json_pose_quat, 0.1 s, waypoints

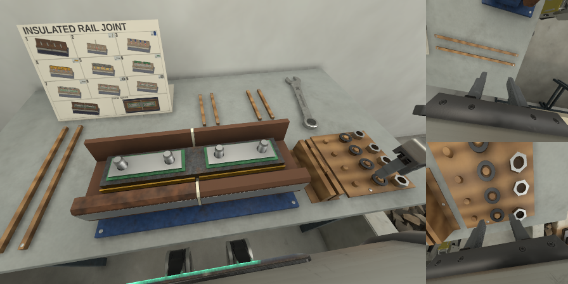R 240 -492 65, 1 1 -100, 0 -100 -1, 51. L 301 440 231, -1 0 -100, -100 0 1, 44. Base. Head -8 53. Camera 114 -10 442, 60 -8 -79, -14 -99 0
{"right": {"position": [0.240, -0.492, 0.065], "rotation": [0.003, -1.000, -0.002, -0.003], "gripper": 0.051}, "left": {"position": [0.301, 0.440, 0.231], "rotation": [0.003, 0.707, -0.708, -0.001], "gripper": 0.044}, "base": [0.000, 0.000, 0.000], "head": [-0.140, 0.919]}

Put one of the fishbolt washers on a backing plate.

{"right": {"position": [0.240, -0.492, 0.048], "rotation": [0.003, -1.000, -0.004, -0.001]}, "left": {"position": [0.302, 0.439, 0.231], "rotation": [0.007, 0.708, -0.706, 0.002]}, "head": [-0.150, 0.918]}
